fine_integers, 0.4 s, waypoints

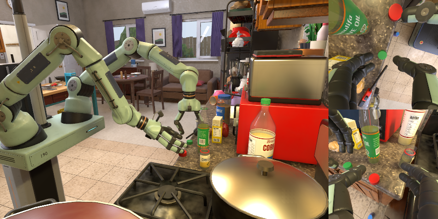R 719 87 84, 78 36 -52, 41 -91 -1, 87, tips 0 -56 177, 15 54 178, -15 54 178. L 718 246 74, 0 0 -100, -94 -34 0, 48, tips 0 36 177, 15 -34 178, -15 -34 178. Camera 985 -756 497, -36 89 -28, 93 36 -3
71867,8668,8377,-25033,-5298,-14104,8742,0,-5580,17659,1517,5412,17801,-1517,5412,17801,71792,24608,7415,25689,-18066,26,4795,0,3638,17698,1517,-3407,17800,-1517,-3407,17800

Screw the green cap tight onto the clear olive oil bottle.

72442,8584,12085,-24878,-5486,-14343,8819,0,-5606,17659,1517,5487,17797,-1517,5487,17797,71785,24608,7408,25689,-18067,21,4822,0,3636,17705,1517,-3445,17808,-1517,-3445,17808
